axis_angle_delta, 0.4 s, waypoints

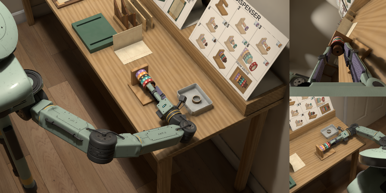R 699 -123 75, 4 100 0, 47 -2 -88, 37. Base. Camera -11 -1215 1571, 34 55 -76, 85 -53 -1

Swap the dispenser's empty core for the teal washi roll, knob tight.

position: 0.0 0.0 0.0; rotation: -0.05 -1.00 0.00 52.0
base: 0.0 0.0 0.0
